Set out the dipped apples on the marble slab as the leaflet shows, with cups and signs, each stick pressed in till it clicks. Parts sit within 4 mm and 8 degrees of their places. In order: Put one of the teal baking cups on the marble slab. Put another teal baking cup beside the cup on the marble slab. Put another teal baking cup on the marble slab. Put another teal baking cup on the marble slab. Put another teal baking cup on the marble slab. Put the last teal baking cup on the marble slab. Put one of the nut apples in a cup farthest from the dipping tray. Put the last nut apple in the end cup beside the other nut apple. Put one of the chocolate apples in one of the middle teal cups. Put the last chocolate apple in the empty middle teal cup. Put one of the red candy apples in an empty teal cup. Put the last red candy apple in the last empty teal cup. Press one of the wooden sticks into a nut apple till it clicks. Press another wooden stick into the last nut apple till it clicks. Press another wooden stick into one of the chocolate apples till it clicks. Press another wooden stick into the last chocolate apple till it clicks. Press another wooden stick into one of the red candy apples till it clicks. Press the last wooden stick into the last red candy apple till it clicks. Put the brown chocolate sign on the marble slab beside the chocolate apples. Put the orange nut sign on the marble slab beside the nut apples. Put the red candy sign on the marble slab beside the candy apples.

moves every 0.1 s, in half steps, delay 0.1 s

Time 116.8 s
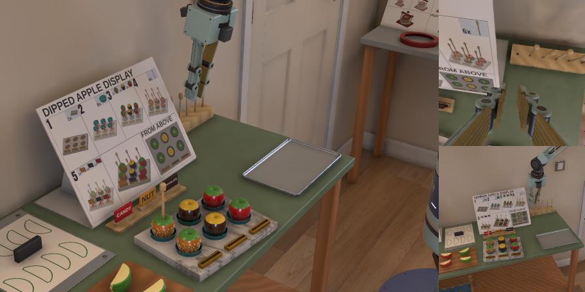C528 R490684686483598506554504584022e600535678

R433512582
R435516576
R454522554
R473524531503500503500
R489516512
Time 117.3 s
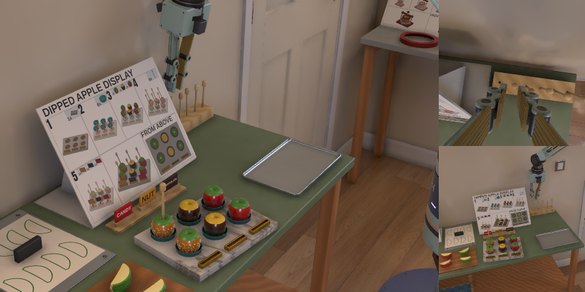C528 R475689704485599505555504583022e588545687

hold
hold
hold
R500514498
R500528498
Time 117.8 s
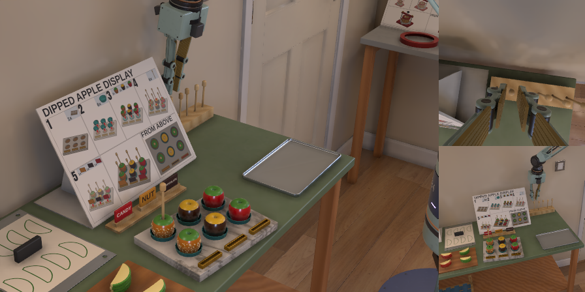C528 R474690705484598507555504583022e588545687

R500538498
R500534500
R500524500
R500518500500500500478
R500510500
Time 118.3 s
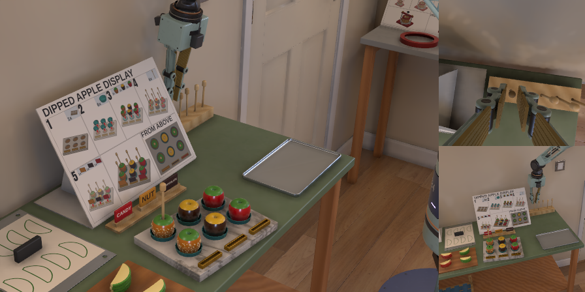C528 R474698705484598507555503583022e584548687

R500508500
hold
hold
hold
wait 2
R500476502
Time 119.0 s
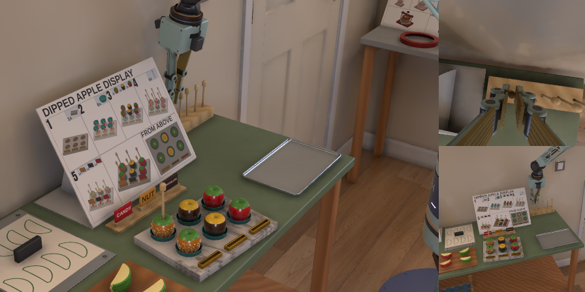C528 R474699705484598507555503583012e584548687

R500446502
R502414502
R505402497
R520406476500500498500
R535420450
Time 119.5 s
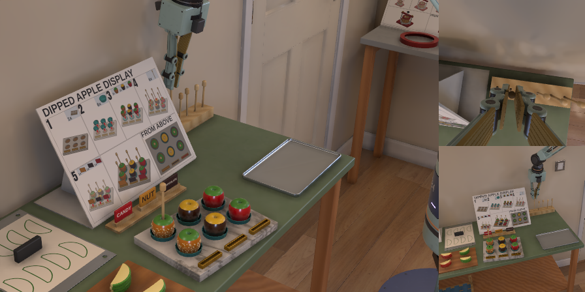C528 R475681705483598507555504583012e594540685

R548452426502500498500
R554480411502500498500
R547500402
R539504396
R527508391
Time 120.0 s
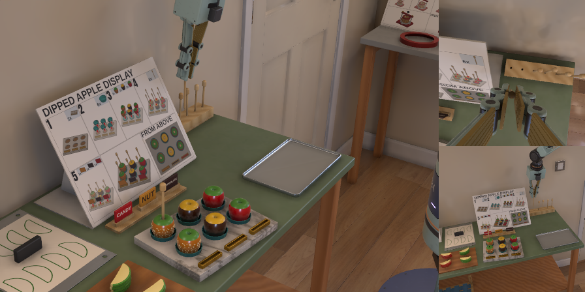C528 R487672683482598509555502583012e606531673

R519508390498500498500
R514506388
R512506388498500498500
R508508387
R505508389498500500500
